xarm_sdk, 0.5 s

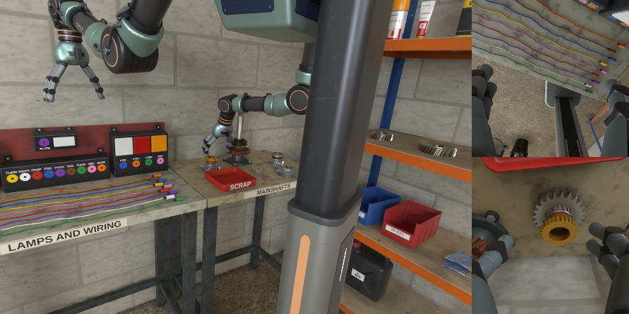R 493 -334 94, 35 -15 -92, 38 92 0, 89, tips 0 -54 145, 12 53 147, -12 52 147. L 608 187 339, 0 0 -100, 0 -100 0, 126, tips 0 75 145, 12 -74 147, -12 -74 147. Base. Camera -284 598 449, 56 -77 -30, -80 -60 6
right.set_servo_cartesian([492.5, -334.4, 93.8, -179.8, 22.5, 157.6])
right.set_gripper_position(598)
right.move_thumb(0.0, -53.5, 145.5)
right.move_index(11.5, 52.6, 146.7)
right.move_middle(-11.5, 52.1, 147.1)
left.set_servo_cartesian([607.5, 186.9, 339.3, 180.0, 0.2, 0.0])
left.set_gripper_position(850)
left.move_thumb(0.0, 75.1, 145.4)
left.move_index(11.5, -74.1, 146.5)
left.move_middle(-11.5, -74.1, 146.5)
base.move(0.0, 0.0, 0.0)

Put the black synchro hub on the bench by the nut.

right.set_servo_cartesian([422.6, -412.4, 126.3, -179.0, 23.6, 150.3])
right.set_gripper_position(625)
right.move_thumb(0.0, -55.5, 145.3)
right.move_index(11.5, 54.9, 146.4)
right.move_middle(-11.5, 54.1, 146.9)
left.set_servo_cartesian([606.6, 186.7, 339.7, 180.0, 0.1, 0.0])
base.move(0.0, 0.1, 0.0)
